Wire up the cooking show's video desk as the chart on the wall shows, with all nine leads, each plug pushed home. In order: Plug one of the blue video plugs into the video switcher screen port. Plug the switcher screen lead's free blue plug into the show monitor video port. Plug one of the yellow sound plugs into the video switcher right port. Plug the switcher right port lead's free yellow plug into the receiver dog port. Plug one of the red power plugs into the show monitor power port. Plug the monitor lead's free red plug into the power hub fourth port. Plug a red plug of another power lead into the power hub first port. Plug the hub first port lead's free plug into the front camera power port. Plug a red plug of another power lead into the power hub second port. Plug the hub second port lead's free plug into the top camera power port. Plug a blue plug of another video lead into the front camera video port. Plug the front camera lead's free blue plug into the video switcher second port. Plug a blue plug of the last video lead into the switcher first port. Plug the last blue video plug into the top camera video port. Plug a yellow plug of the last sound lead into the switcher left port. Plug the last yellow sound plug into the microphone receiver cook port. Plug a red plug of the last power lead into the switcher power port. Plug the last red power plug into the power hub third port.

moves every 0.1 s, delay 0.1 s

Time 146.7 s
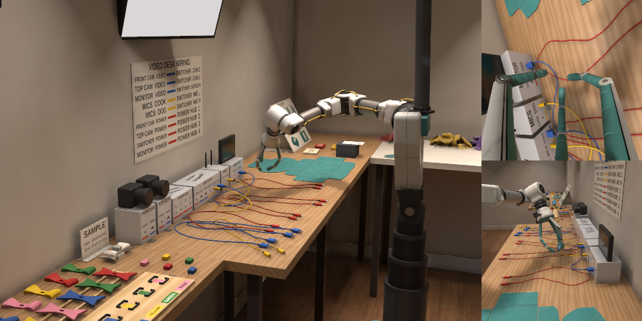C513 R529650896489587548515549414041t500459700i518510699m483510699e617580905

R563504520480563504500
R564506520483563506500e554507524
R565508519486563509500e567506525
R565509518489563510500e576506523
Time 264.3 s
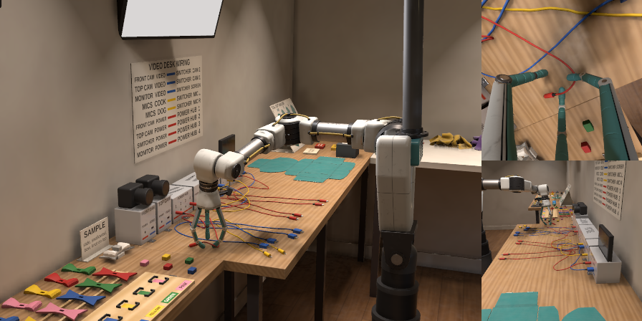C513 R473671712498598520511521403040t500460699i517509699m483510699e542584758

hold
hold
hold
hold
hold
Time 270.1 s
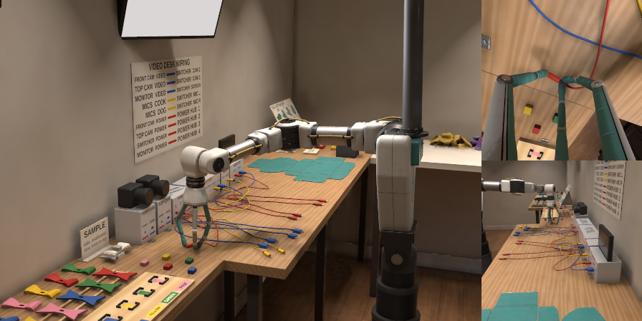C513 R463672709498600502588502452023t500460700i506503700m494504700e542589757

hold
Rt500499500
hold
R501498499503499506500t500500501
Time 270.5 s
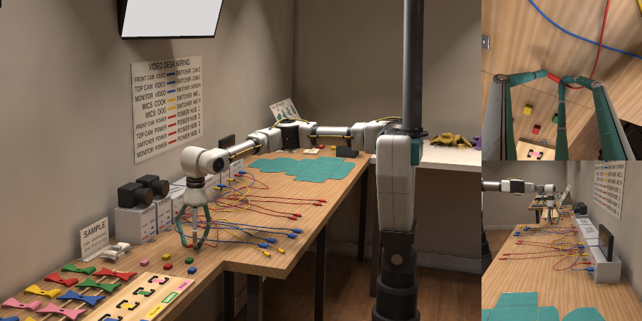C513 R463672709498600502588502452024t500459699i506503700m494504700e542589756

R503498498509498515500t500501501e509493516
R506499497514497525500
R507499496518496533500
R507501495518496537500
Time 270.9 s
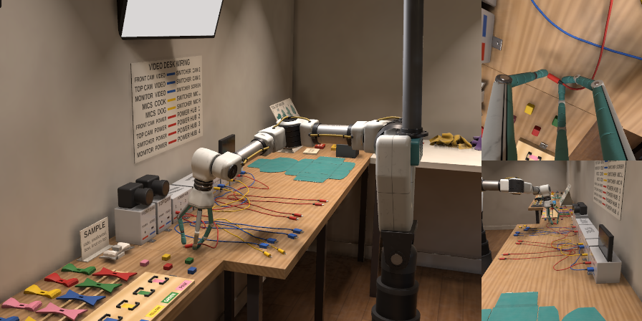C513 R462672710481597512586522455023t500460700i506503700m494503700e544587760

R506502495518497537500
R505502494514498530500
R502500495508499519500
hold
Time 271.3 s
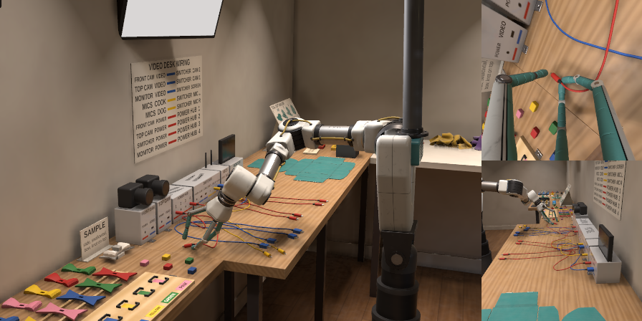C513 R462672710446580528572560465023t500460700i506503700m494504700e547590765

hold
hold
hold
Rt500508500
Rt500505501
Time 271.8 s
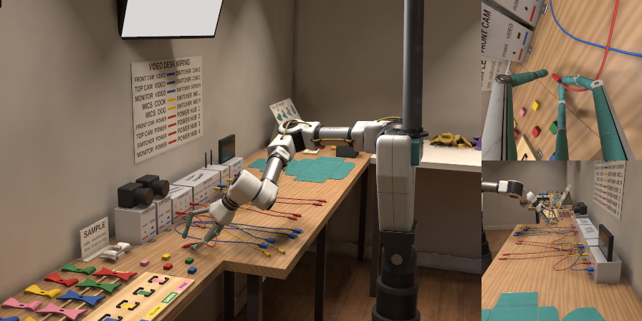C513 R461672710443577528569564466023t500460700i506503700m494504700e547591765

Rt500505501
Rt500505501
Rt500506501
Rt500507500
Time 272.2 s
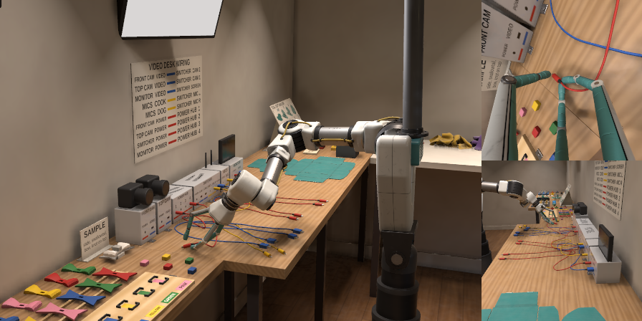C513 R461672710443577528569564466018t500468701i506503700m494504700e547591765

Rt500508500
Rt500508499
Rt500508499
Rt500508499
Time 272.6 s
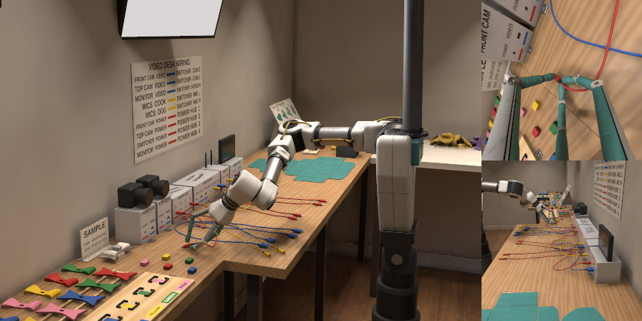C513 R461672710443577528569564466011t500478701i506503700m494504700e547591765

Rt500507499
Rt500507499
Rt500507499i499499499m501498499
Rt500508499i498498499m502496499
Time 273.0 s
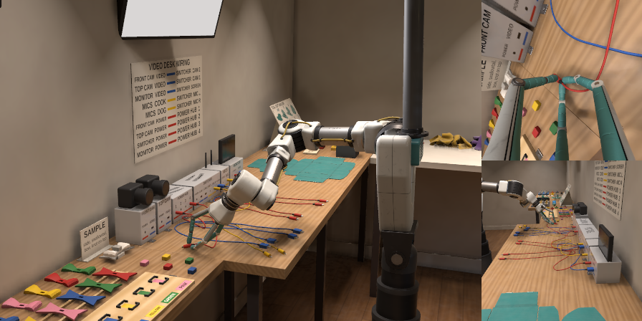C513 R461672710443577528569564466008t500485700i506504700m494505700e547591765

Rt500508498i498496498m503493498
R501494499t500510497i497495497m504491497
R501484499t500511496i497495497m506490496
R497467500500499500500
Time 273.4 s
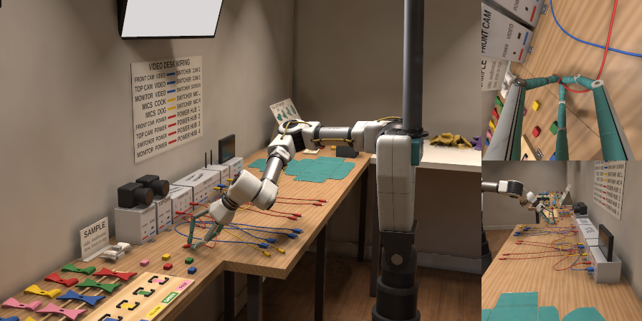C513 R461671710443577528569564466007t500487700i506503699m493505700e547591765

R490447502500498500500
R476447506503496506500
R459468511507494515500t500501500i498502502
R449500515510494523500t500502500i495503501
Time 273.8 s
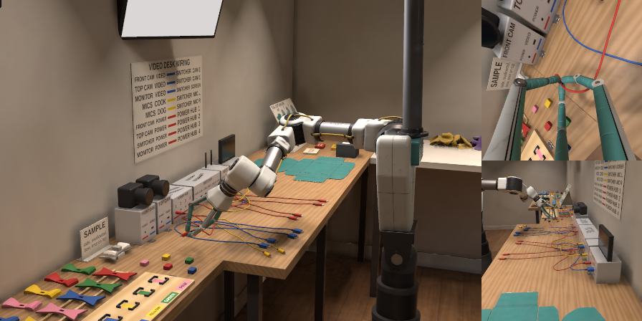C513 R458658711441576528569565468005t500488700i507502698m493505700e548584767

R449526516513495529500t500503500i494503501
R459536513512496528500t500507498i495501500m505494498
R473535508509497522500t500511496i498499499m504496498
R485525503505498514500i501498499m503496498
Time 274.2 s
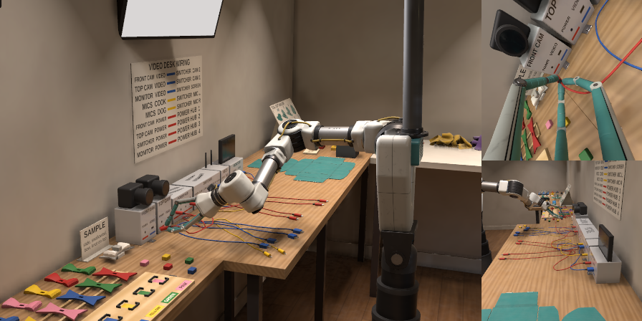C513 R441660717422554532550584480006t500486701i503506700m493503699e547593764

hold
R498506499501499503500t500502499i505494498m503495498
R500501499t500503500i506494499m503496499
Ri505494499e500498500
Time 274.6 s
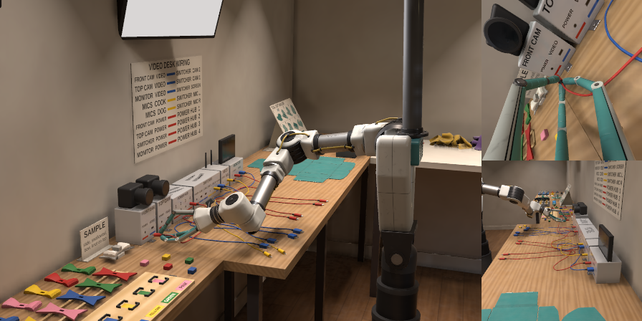C513 R436666718416543533540590484006t500488700i505505700m493505700e547601762

Rt500506499i501498500m502497499
Rt500508498i497502500m502497499
Rt500508497m502497499
hold
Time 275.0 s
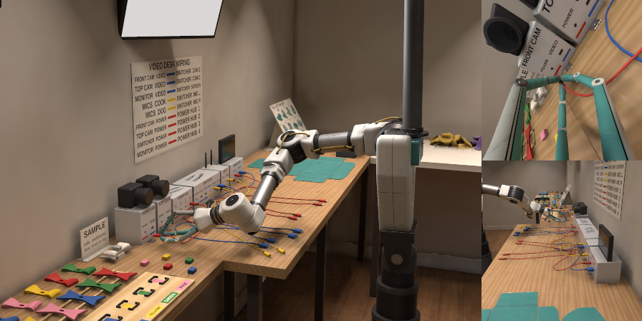C513 R436666718415542532539591485007t500489700i509501699m493506700e546600762

hold
hold
R497498501502502505500
R493498503503504509500
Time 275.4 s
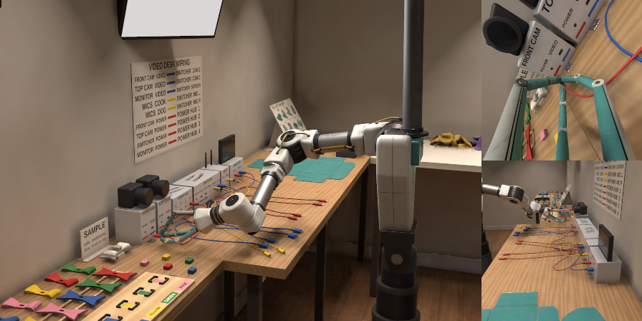C513 R436666718415542532540591485006t500492699i507503699m492508700e546600762

R491499504504505511500
R491498504504504510500
R494498503503503508500
R496498501502502505500
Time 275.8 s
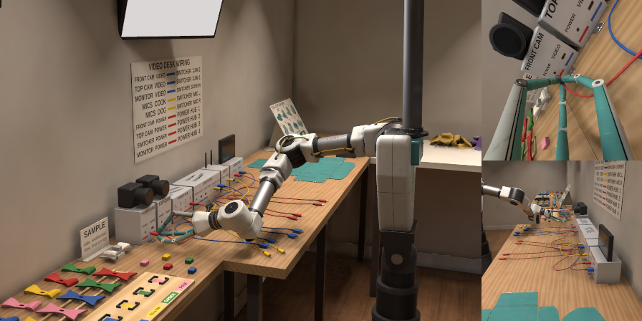C513 R433665720413533538530594486006t500492699i507503699m492508700e545604759

hold
hold
hold
hold
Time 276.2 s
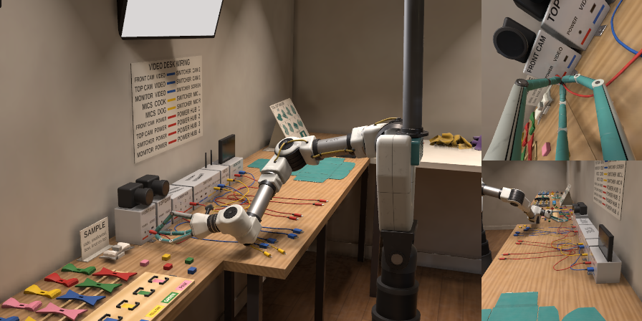C513 R432665720413528540525596487006t500492699i507503699m492508700e545606757

R499500500499500498500
R497500500499500496500
R495500500
R494500500
R495500499
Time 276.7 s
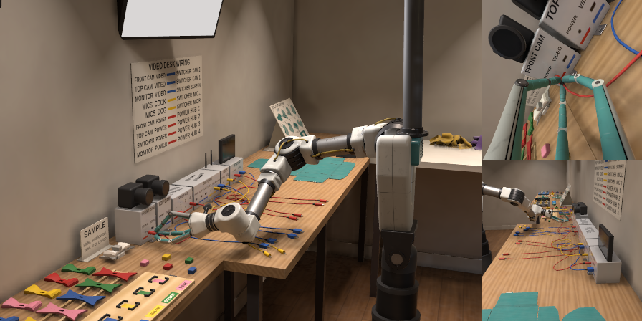C513 R431666721414531539528595487006t500492699i507503699m492508700e545605757

R496500499
hold
R498498499
R498497499t500496501i497500500
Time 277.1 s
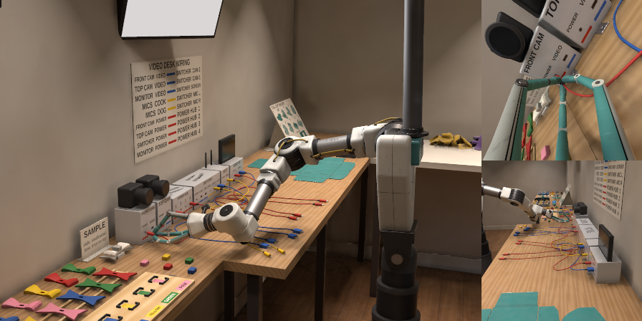C513 R430666721414532539529595486006t500492699i507503699m492508700e544605756

R498497498t500493502i496501501m503496499
Rt500491502i494501500
R499497499t500497501i493501500m502498499
Rt500502499i492500498
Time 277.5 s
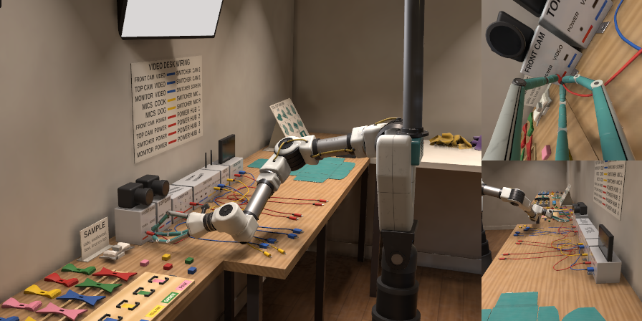C513 R430666720414532539529595486011t500484701i506504700m491508701e544605756

Rt500505499i492500497
hold
hold
R499498499500500500500
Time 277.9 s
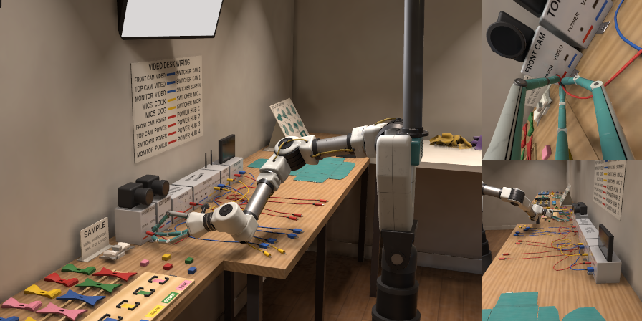C513 R430666720414532539529595486008t500489700i504504699m489508701e544605756

R499498500i504498501m504498499
R500498501i506497501
Ri506497500m503498499
R501498502
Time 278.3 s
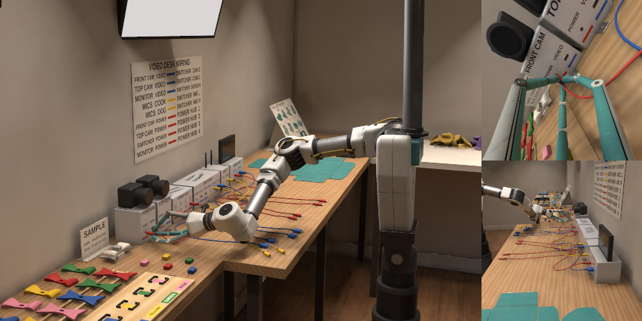C513 R430666720414532539529595486008t500489700i509502700m491508700e544605756

R500499502i497500499
R498499503i496501500m501499500
R497499502i496502500
Ri493503500
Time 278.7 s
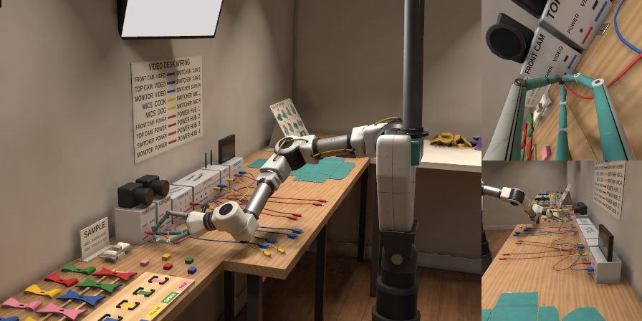C513 R430666721414532539529595486009t500489700i509502700m492509700e545605757

R498498501i490503499
Ri488502498
Ri488499496m503497499
Ri490497496
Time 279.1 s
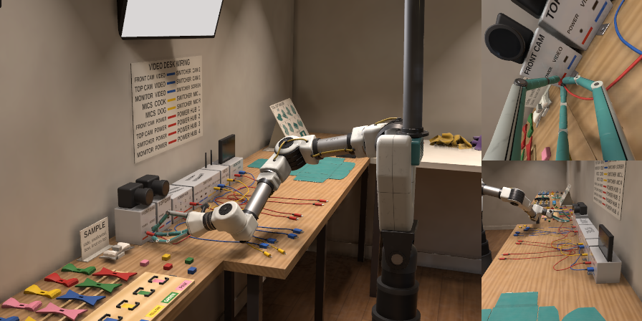C513 R429666722414532539529595486011t500489700i504506700m489512701e545605757

Ri492494496
hold
hold
Ri508503503
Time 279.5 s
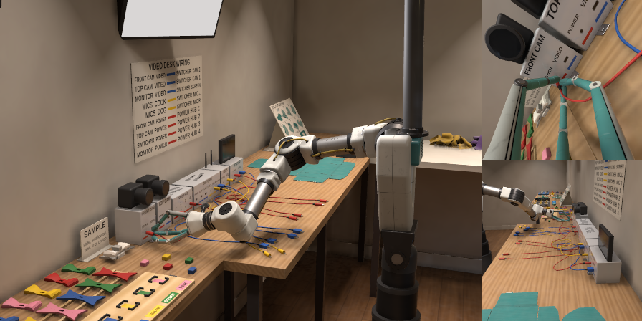C513 R429665722414532539529595486005t500489700i498501697m491510700e545605757

Ri509503503
R501499498
Ri501501500
hold
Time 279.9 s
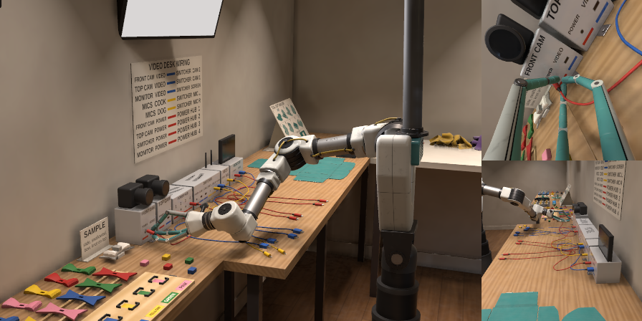C513 R429665722414532539529595486006t500489700i506503699m493508700e545605757

hold
R504498497
R509497496
R519496494499501498500e502496506
R528495493498501496500e504492511
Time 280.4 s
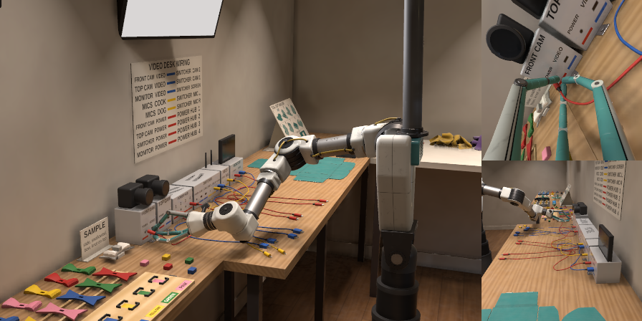C513 R430665721414532539529595486006t500489700i505503699m493508700e545605757

R534494491496502492500
R537494492495502490500
R537494493494503487500
R537495494493503485500
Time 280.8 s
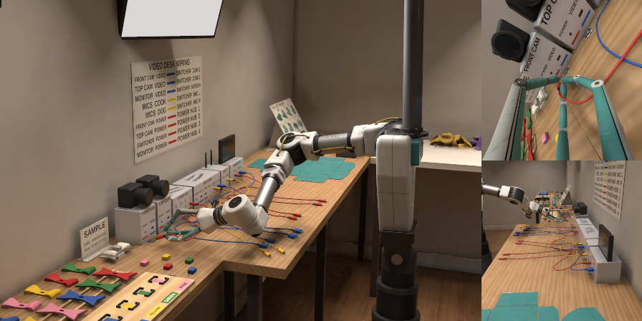C513 R441665719418541539537591481006t500489700i505504699m493508700e546602761

R537496494492504483500
R536497493491504481500
R535498493489504478500
R534498494487504475500
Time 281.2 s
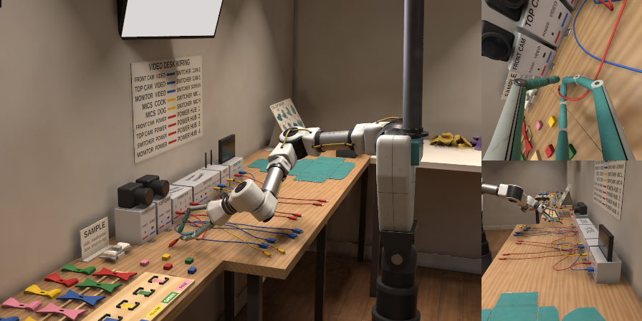C513 R453665718429559538552581472006t500489700i505504699m493508700e549598766

R532500494485504472500e506480512
R530501495483504470500
R526502494482503470500
R523504495482503469500
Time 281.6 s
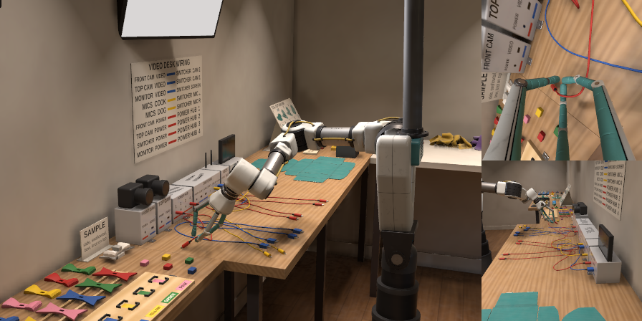C513 R465667716452583528572556458006t500489700i505504699m493508700e550592769

R519505495482503471500
R515506496483503474500
R510507496486503479500
R507506497490503484500
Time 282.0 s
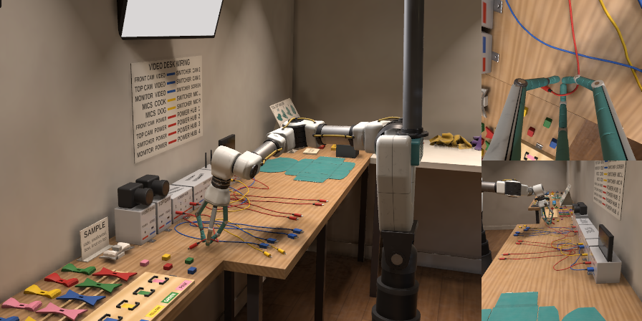C513 R473670714481598511582522447006t500489700i505504699m493508700e551590770

R504504497
hold
hold
hold
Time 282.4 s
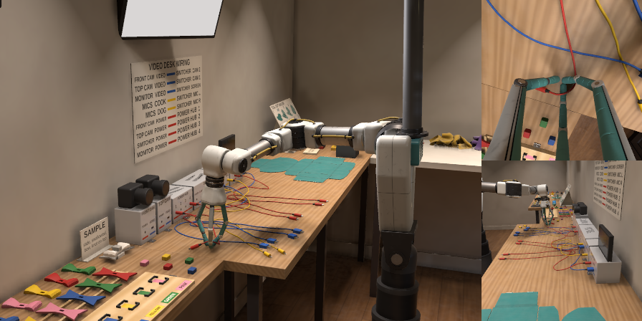C513 R475672713492600505583509445006t500489700i505504699m493508700e550591769

R501499499500500500500
hold
Rt500496499i505502499m494499499
hold
Rt500495500i505503500m494501500
Rt500493500i507504501m494503500
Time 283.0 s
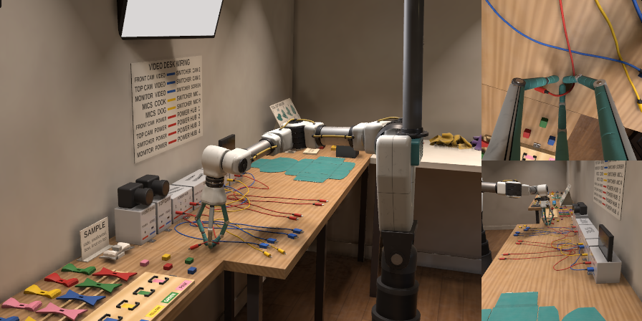C513 R475672713492600505583509445013t500486699i509505698m489507699e550591769

Rt500493500i507504501
Rt500493500
Rt500492500
Rt500492500
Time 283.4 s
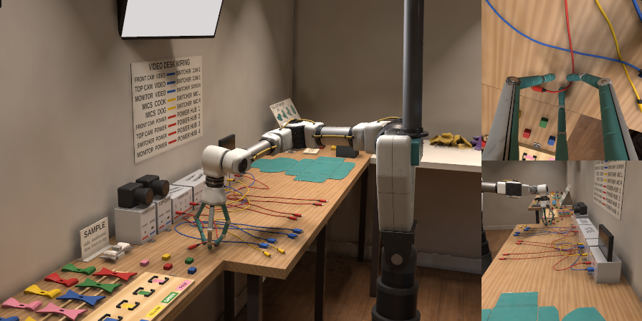C513 R475672713492600505583509445028t500477699i516509699m483510699e550591769

Rt500492500
Rt500491500
Rt500491500
hold
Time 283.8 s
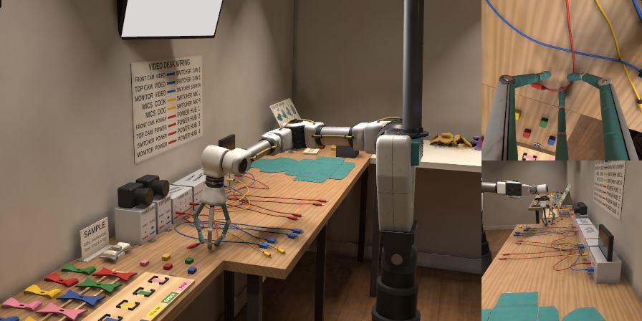C513 R475672713492600505583509445036t500466699i517510699m483510699e550591769

hold
hold
hold
hold
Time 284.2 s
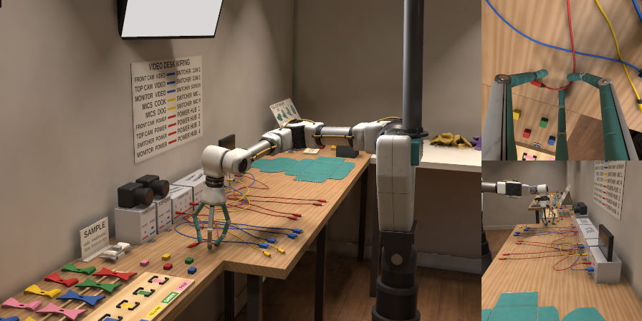C513 R475672713492600505583509445040t500460699i517510699m483510699e550591769

hold
hold
hold
hold
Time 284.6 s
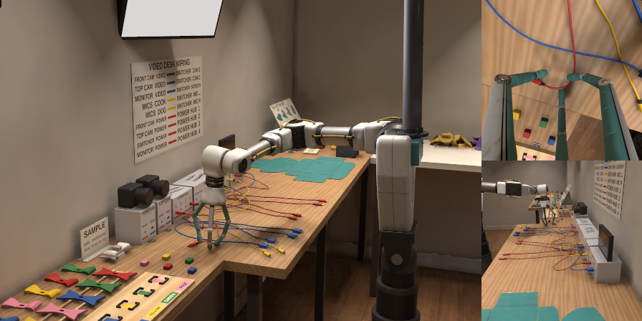C513 R475672713492600505583509445040t500460699i517510699m483510699e550591769

R498499497499500498500
R496499494497499496500
R491500490495499493500
R486500486493498490500
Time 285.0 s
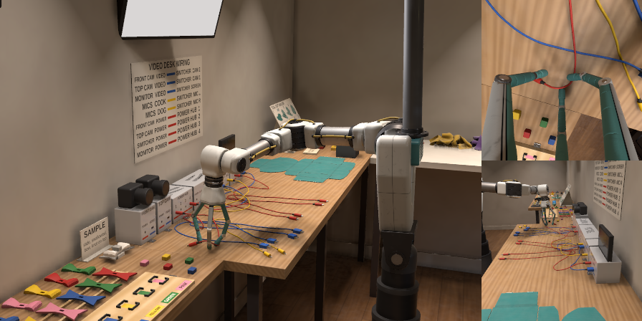C513 R474672712494600504583507445040t500460699i517510699m483510699e549591768

R483499485493498490500
R481498485494498491500
R481496486497498495500
R481494489500499499500
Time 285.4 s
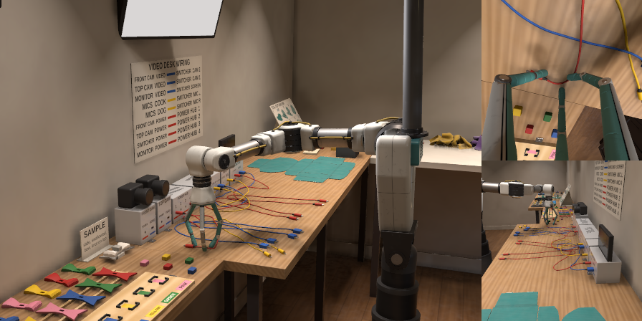C513 R470672708505600497584494446040t500460699i517510699m483510699e544592760

R485490493503499504500
R489488498504500507500
R494489502504500507500e502491505
R498491504503500506500
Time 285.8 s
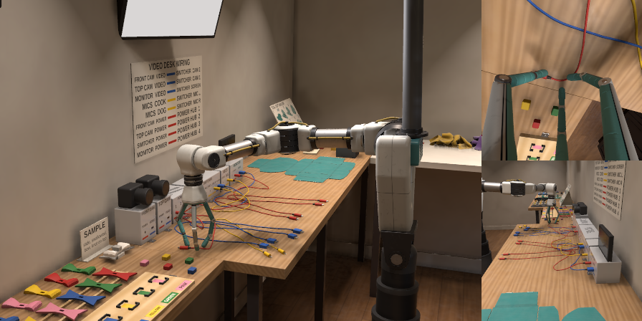C513 R464670705504600498585496447040t500460699i517510699m483510699e541591754

hold
hold
R501498499501500501500
R501499499
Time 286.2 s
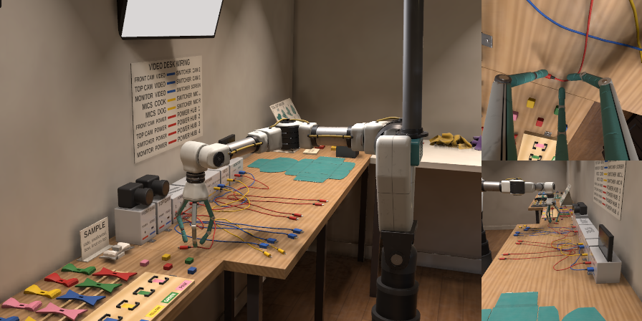C513 R463668707499600500585501447040t500460699i517510699m483510699e542589756

hold
hold
R498499499500497500500
R496499499500494500500
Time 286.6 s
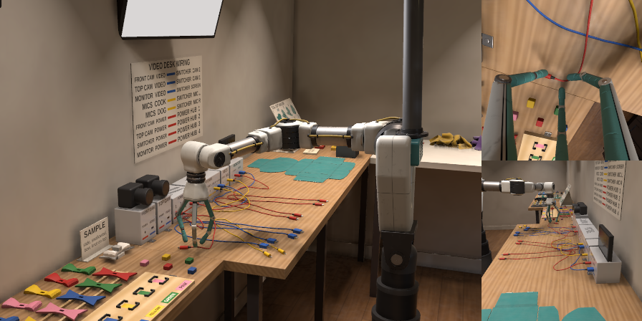C513 R463668707498600501585502447040t500460699i517510699m483510699e542589757

R492499499500490500500
R489499500501487501500
R489499500501488501500
R492499499501490501500
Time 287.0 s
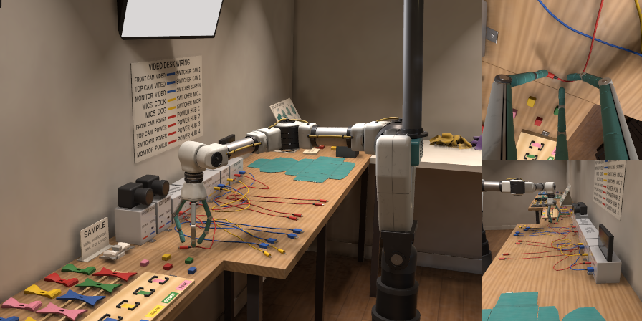C513 R461668707498600501589502455040t500460699i517510699m483510699e541589755

R496499499
R498499499500497500500
hold
hold
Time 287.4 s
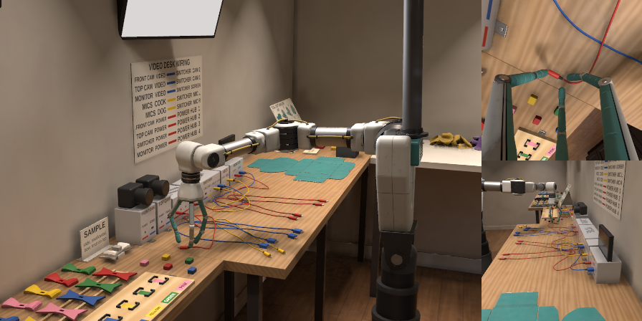C513 R459668707497600501593503463040t500460699i517510699m483510699e540589753

hold
R501502499500499500500
R500505499
R500508499
